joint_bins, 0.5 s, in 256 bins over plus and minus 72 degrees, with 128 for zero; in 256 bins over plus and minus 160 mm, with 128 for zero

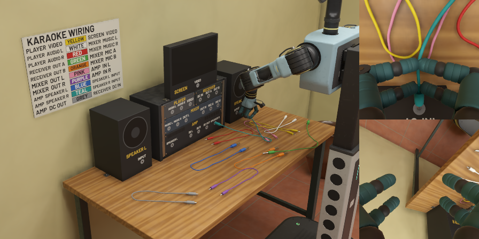R joints 72 121 -99 120 98 -49 -128, 290 -486 190, 27 15 -95, -50 87 0, 58, tips 19 -37 119, 19 37 119, -19 37 119, -19 -36 120. L joints 59 -2 -94 58 59 -69 -26, 468 -49 33, 9 0 -100, 4 100 0, 0, tips 19 5 108, 19 -7 108, -19 -9 109, -19 9 108. Torso joints 815. Base. Camera -682 1811 1015, 60 -68 -41, -75 -66 -1

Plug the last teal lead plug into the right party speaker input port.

128 127 128 128 128 128 128 131 128 128 128 128 128 128 128 128 128 128 128 128 128 124 130 119 130 129 122 0 128 125 125 128 133 124 128 133 124 128 122 124 128 128 128 128
